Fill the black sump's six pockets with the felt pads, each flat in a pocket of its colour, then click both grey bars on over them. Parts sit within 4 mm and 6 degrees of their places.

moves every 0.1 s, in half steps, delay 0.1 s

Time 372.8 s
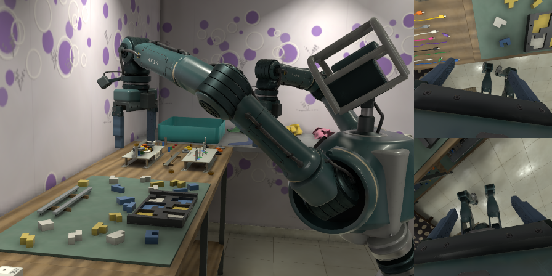C510 R543564589500600500550500587110e599522638 L458554521499600500550500587110e506518467

hold
B500499502
B501497507
B502493513
B503489520
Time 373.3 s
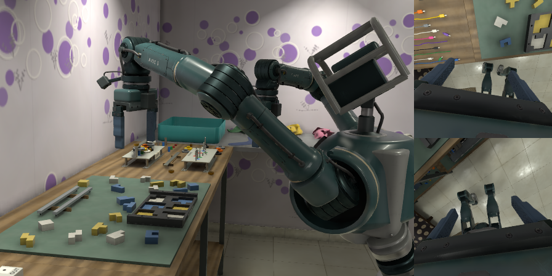C510 R542564589500600500548500588110e597522640 L458554520499600500548500588110e508518467

B504486527
B506483533
B507479539
B508476544
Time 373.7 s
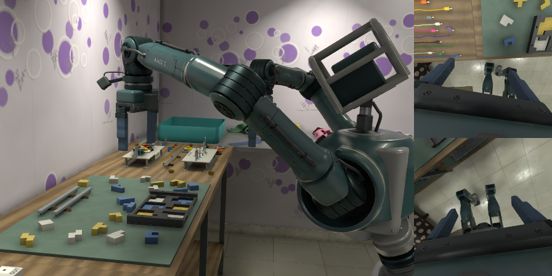C510 R537564591500600500539500592110e587522646 L461554513499600500539500592110e515518465

B508474550
B509472554
B511470559
B512468563
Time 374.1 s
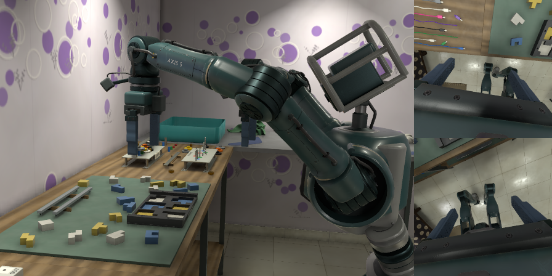C510 R530564592500600500524500597110e569522654 L466554503499600500523500597110e528518465

B512466566
B512464568
B513463571
B513463573
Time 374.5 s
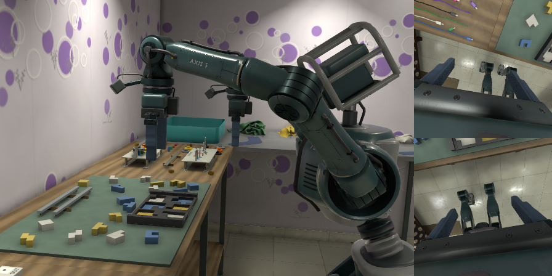C510 R519564592500600500503500600110e545522661 L476554492499600500503500600110e544518467

B514463573
B514462573
B514462573
B513463573
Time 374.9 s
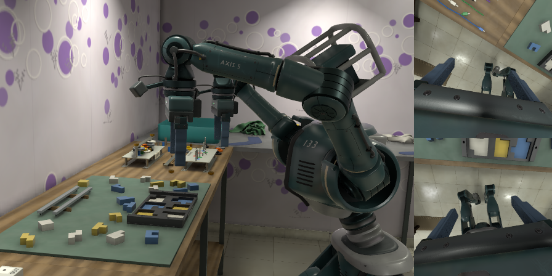C510 R508564589500600500481500598110e518522662 L488554482499600500481500598110e560518472

B513464571
B512465569
B512466566
B511467562
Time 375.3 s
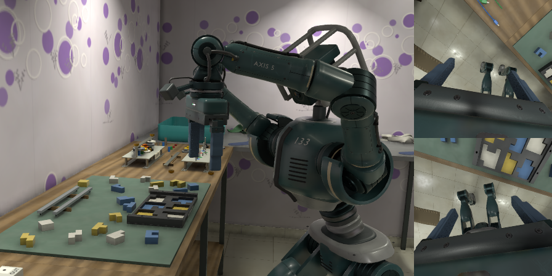C510 R499564584500600500461500592110e493522657 L502554475499600500460500592110e574518481

B510469558
B510472554
B509475550
B508477545
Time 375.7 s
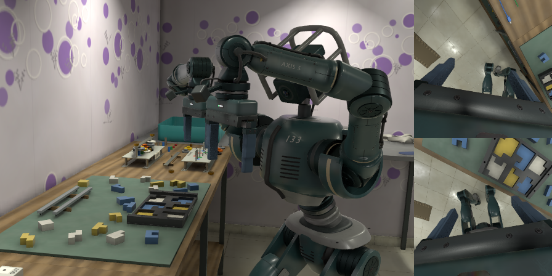C510 R492564579500600500446500584110e474522650 L513554472499600500446500584110e584518490

B506480539
B505483533
B504486526
B503490520
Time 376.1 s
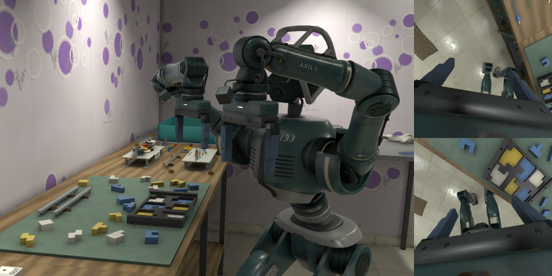C510 R488564575500600500437500578110e463522644 L521554471500600500437500578110e589518496

B502493513
B501496507
hold
hold
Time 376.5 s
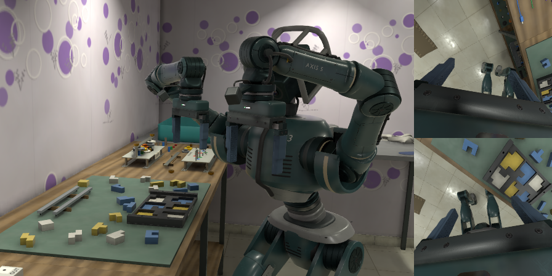C510 R488564574500600500435500576110e460522643 L523554471500600499435500576110e590518498

hold
hold
R496500498500502500460
R477498490500516500460
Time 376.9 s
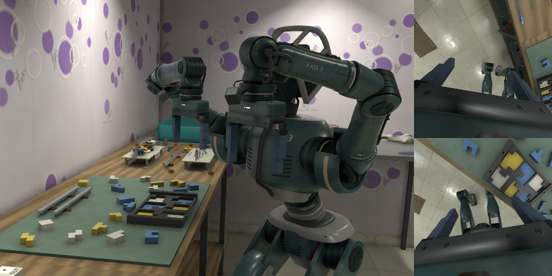C510 R487564574500600500436500577106e461522643 L523554471500600499435500576110e590518498

R454500481500534500460
R424508469500550500460
R405522461500560500461e494510487
R398536459500566500500e492512481
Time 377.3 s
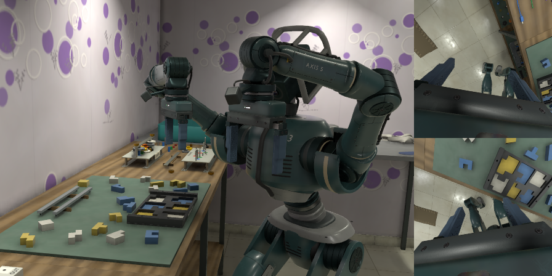C510 R472566568501600500466500594070e459524641 L523554471500600499435500576110e590518498

R399546461498566501500e490516475
R402556461500566503500e489520470
R405562461500566503500e490524465
R410568462498566501500e489528460
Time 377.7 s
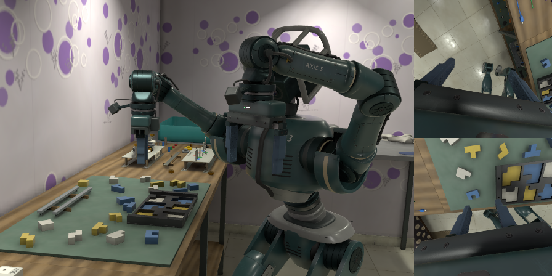C510 R451578560500600501515499599049e457528634 L523554471500600499435500576110e590518498

R413572465498566501500
R415574465500566500500
R415578465500566500500
R420582464498566501500
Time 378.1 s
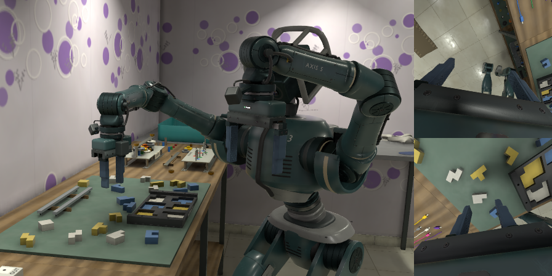C510 R432594553501600501560499580049e455537624 L523554471500600499435500576110e590518498

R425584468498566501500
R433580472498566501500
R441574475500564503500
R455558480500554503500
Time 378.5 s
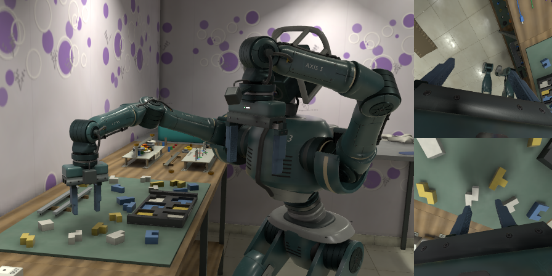C510 R417611547501600501591499541049e454549612 L523554471500600499435500576110e590518498

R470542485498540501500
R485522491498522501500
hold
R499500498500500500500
